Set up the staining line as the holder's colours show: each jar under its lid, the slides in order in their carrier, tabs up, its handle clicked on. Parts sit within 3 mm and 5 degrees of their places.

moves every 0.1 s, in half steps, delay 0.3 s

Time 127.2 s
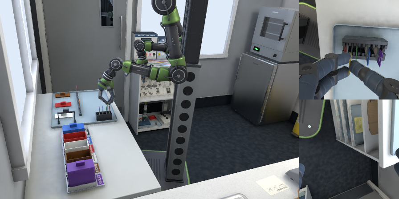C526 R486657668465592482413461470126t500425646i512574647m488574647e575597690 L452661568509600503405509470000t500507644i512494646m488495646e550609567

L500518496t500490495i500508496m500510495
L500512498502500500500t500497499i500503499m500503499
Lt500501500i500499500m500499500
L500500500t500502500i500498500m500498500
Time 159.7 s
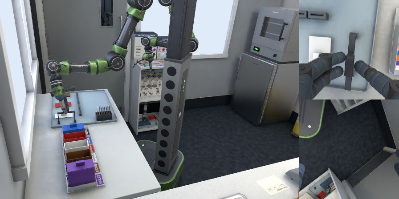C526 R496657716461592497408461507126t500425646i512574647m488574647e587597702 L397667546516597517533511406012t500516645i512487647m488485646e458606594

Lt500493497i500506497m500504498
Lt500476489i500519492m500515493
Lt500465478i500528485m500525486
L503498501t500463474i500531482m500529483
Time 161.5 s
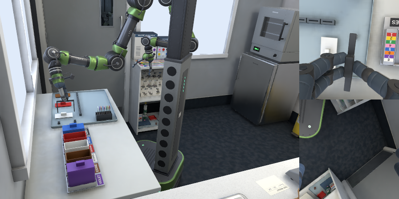C526 R496657716461592498408461507126t500425646i512574647m488574647e587597702 L398646546516597516533510406005t500511643i512489646m488489646e458606594

L642478575471506497500
L647490577474504493500
L649498576475504493500t500466477i500532481
L645506573477502492500
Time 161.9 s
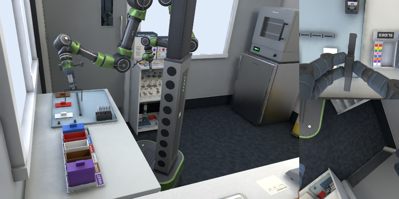C526 R496657716461592498408461507126t500425646i512574647m488574647e587597702 L411633553515599504530499405005t500511643i512489646m488489646e467610600

L637520568479500491500
L599560549491492488500
L560600528502484488500
L525620509507484491500
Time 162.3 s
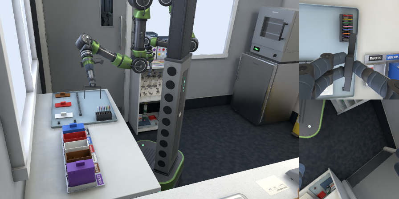C526 R497657716461592497408461507126t500425646i512574647m488574647e587597702 L435633565518598489528485405005t500511644i512489646m488489646e492613611

L508614503
L503580501503496497500
hold
L503516501
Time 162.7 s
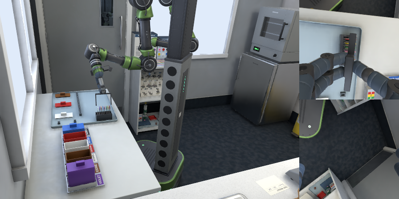C526 R497657716461592497408461507126t500425646i512574647m488574647e587597702 L445648570524596490533482407005t500511644i512489646m488489646e506612615

Lt500467478
L500500500
hold
hold
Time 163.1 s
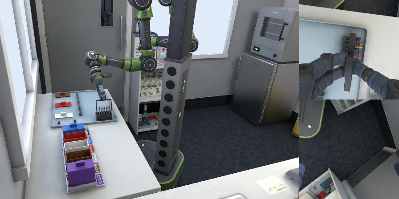C526 R497657716461592497408461507126t500425646i512574647m488574647e587597702 L445655570526596491534482408005t500511644i512489646m488489646e507612616

hold
L497500499
hold
L497500499
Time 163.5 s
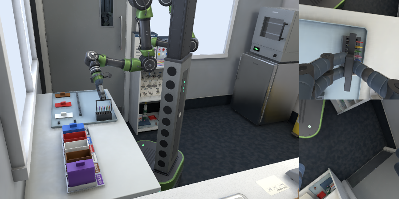C526 R497657716461592497408461507126t500425646i512574647m488574647e587597702 L445655570526596491534482408005t500511644i512489646m488489646e507612616

hold
hold
hold
L501504497503498503500
L501510497505496507500
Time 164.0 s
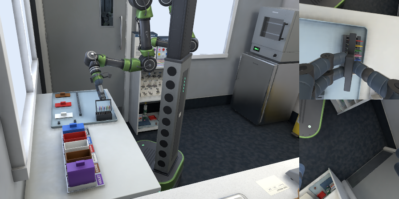C526 R497657716461592497408461507126t500425646i512574647m488574647e587597702 L444655570526596491534482408005t500511644i512489646m488489646e507612616

L501512497
L502512499503498503500
L502510499
L500510500t500467479i500533480m500531481
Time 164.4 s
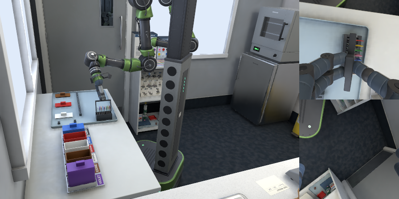C526 R497657716461592497408461507126t500425646i512574647m488574647e587597702 L444656570524597493535485408005t500511644i512489646m488489646e507612616

L499506503
L498504505
L498504505
L500506504
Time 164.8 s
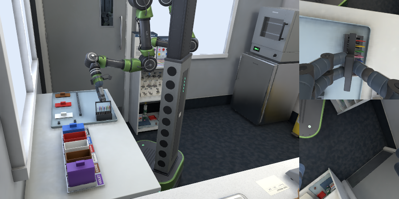C526 R497657716461592497408461507126t500425646i512574647m488574647e587597702 L445658570523597494536486408005t500511644i512489646m488490646e507612616

hold
hold
hold
hold
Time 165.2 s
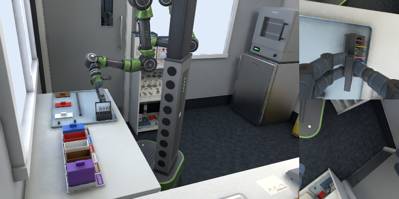C526 R497657716461592497408461507126t500425646i512574647m488574647e587597702 L444659570523597494536486408005t500511644i512489646m488490646e507612616

hold
hold
hold
L503500501
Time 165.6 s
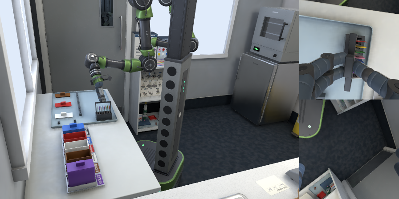C526 R497657716461592497408461507126t500425646i512574647m488574647e587597702 L444659570523597494536486408005t500511644i512489646m488490646e507612616

hold
hold
hold
L506500487516500507500
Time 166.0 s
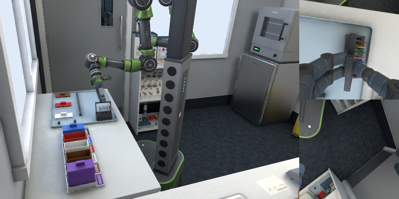C526 R497657716461592497408461507126t500425646i512574647m488574647e587597702 L444659570523597494536486408005t500511644i512489646m488490646e507612616

L509498475530500512500
L514500464541500516500t500468480i500533479
L514502464543500515500
L509508475530500512500
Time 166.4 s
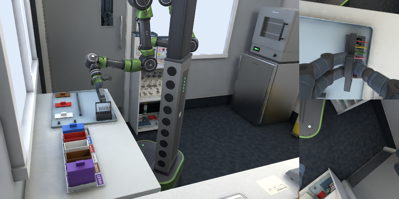C526 R497657716461592497408461507126t500425646i512574647m488574647e587597702 L445659570522598498536490407005t500511644i512489646m488490646e507612616

L505514485
L502522495
L502532499
L503532501
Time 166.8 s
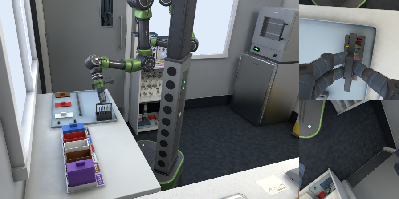C526 R497657716461592497408461507126t500425646i512574647m488574647e587597702 L446660565514597519536513408005t500511644i512490646m488490646e503612619

L503528501t500465476i500531483m500529483
L501512502
L501498502
L501486502
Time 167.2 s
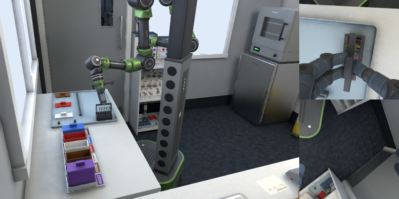C526 R497657716460592497408461507126t500425646i512574647m488574647e587596702 L446660565513597519536514408004t500511643i512489645m488489645e502612619

L503480501500500500500
L503478501
hold
L501492502
